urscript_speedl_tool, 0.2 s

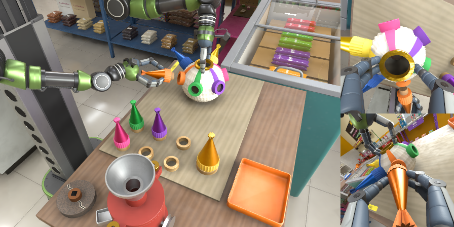R -54 561 819, 97 25 5, -8 47 -88, 35, tips 0 -25 144, 12 27 147, -12 27 147. L 118 522 828, 2 100 1, -22 2 -98, 68, tips 0 42 145, 12 -43 146, -12 -43 146. Base. Camera 688, -2 69 72, 100 3 0

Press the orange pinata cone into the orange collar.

speedl(in_tool([0.000, 0.000, 0.000, 0.00, 0.00, 0.00]), a=5) # right
rq_move(215) # right
set_thumb([0.000, 0.000, 0.000]) # right
set_index([0.000, 0.000, 0.000]) # right
set_middle([0.000, 0.000, 0.000]) # right
speedl(in_tool([0.000, 0.000, 0.000, 0.00, 0.00, 0.00]), a=5) # left
rq_move(149) # left
set_thumb([0.000, 0.000, 0.000]) # left
set_index([0.000, 0.000, 0.000]) # left
set_middle([0.000, 0.000, 0.000]) # left
set_base([0.000, 0.000, 0.00])
